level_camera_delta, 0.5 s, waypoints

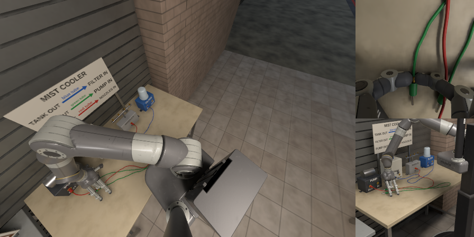R -541 916 84, 0 100 0, 63 0 -78, 2, tips 0 -16 156, 30 121 160, 0 10 158, -30 120 160. Base. Camera 918, 0 84 53, 100 0 0

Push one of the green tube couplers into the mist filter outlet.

R499495502501500500498t500504499i500489508m500495498r500489508 B500500500
